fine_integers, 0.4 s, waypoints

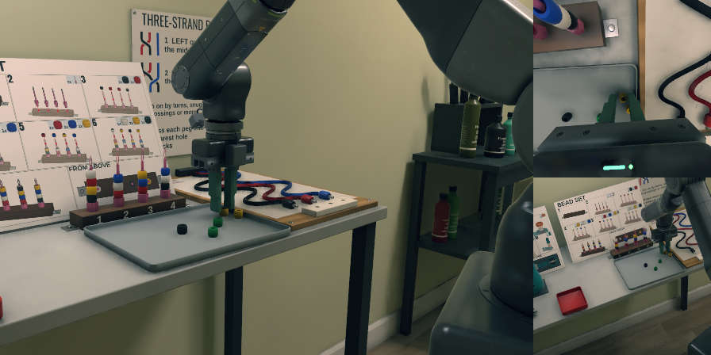R 608 -199 27, 0 0 -100, -27 -96 0, 21. Camera 96 579 272, 47 -86 -20, -88 -48 3
60810,-19913,2742,-31113,4322,-33,2149

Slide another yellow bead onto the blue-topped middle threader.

60774,-19821,2010,-31110,4320,-1,1244
